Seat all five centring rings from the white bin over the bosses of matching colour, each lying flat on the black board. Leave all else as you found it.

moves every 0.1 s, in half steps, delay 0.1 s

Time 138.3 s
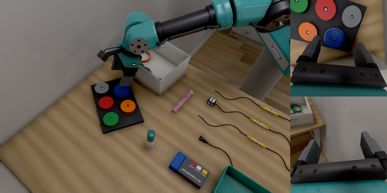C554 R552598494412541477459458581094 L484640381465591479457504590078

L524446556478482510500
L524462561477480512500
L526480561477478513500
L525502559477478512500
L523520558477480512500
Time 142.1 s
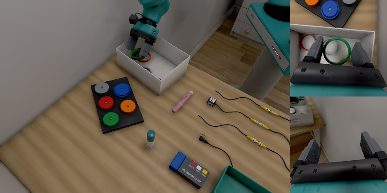C554 R552598494412541477459458581094 L498637409462571440430520568066

L480464432504500506500
L470486412506500506500
L467502401504500506500
L466510398504500508500
L466522398506500508500
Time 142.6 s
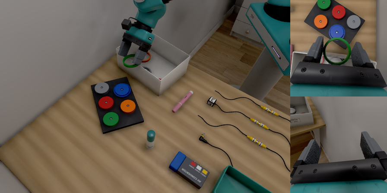C554 R552598494412541477459458581094 L491631387459571443429514569066

L465530400506500508500
L466536403504500508500
L469542408504502508500
L468546405506502508500
L469546408506500508500
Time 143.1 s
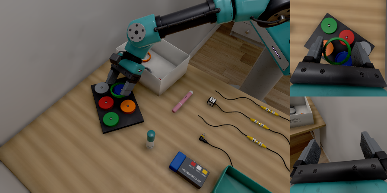C554 R552598494412541477459458581094 L482640360454571447428506569066

L472544417504500508500
L477538434503500505500
L485530457
L492520480501500503500
hold
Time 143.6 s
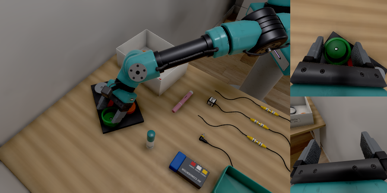C554 R552598494412541477459458581094 L475650342452571449428501569066

L499502497
hold
hold
hold
L500504500
L498506499
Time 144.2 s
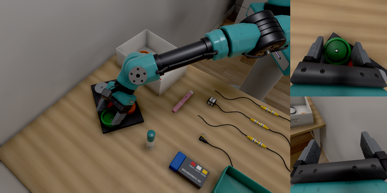C554 R552598494412541477459458581094 L475650342451571449428500569066

L498508499
L498510499
L500510500499500502500
L500510500
L500508500
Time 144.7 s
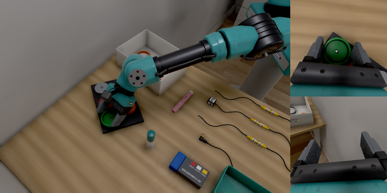C554 R552598494412541477459458581094 L475653342451571449428500569066

L500510500
L500508500
L500508500
L500506500
L500506500
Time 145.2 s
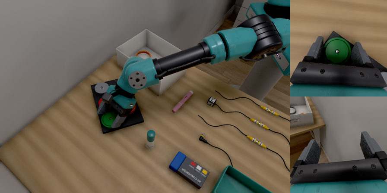C554 R552598494412541477459458581094 L475655342451570449428500569066

hold
hold
L500502500
L500500500500500500510
L500500500500500500509
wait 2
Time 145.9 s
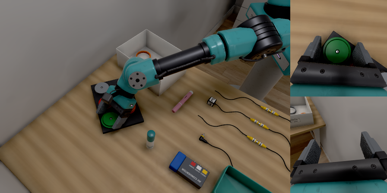C554 R552598494412541477459458581094 L475655342451570449428500569075

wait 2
L500492500
L499484502
L501474503
L504464508500500500504
L512456523500502500500
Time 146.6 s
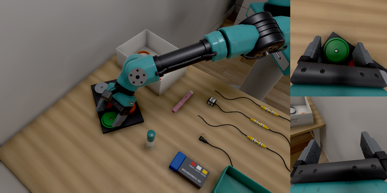C554 R552598494412541477459458581094 L475651342451570449428500569076

L521460545
L531460565500502500500
L537462581500504500500
L541462587501504498500
L542464590501504498500
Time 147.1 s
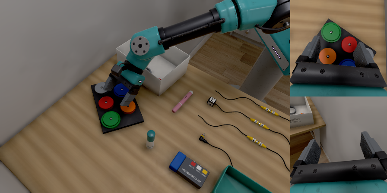C554 R552598494412542477459458581094 L483640358449570450430500571079

L542464590501504498500
L544466592501504498500
L542472591500504500500
L544480592500504500500
L542496590501504498500
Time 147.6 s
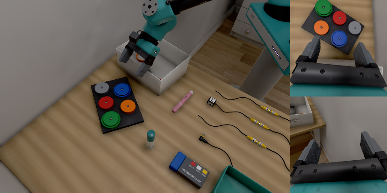C554 R552598494412541477459458581094 L495631383447570452433500574079

L538514584
L528538564501502498500
L520554542
L512554521
L504540508
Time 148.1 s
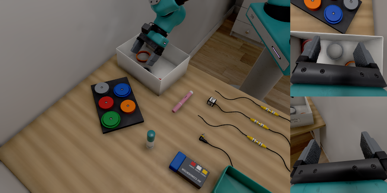C554 R552598494412541477459458581094 L503640401447571454435500576079

L500520500
hold
hold
L500514500
L500530500
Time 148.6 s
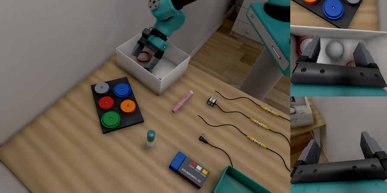C554 R552598494412541477459458581094 L503644401447571454434500576079

L500546500
L498552499
L499550502
L500536500
L500522500
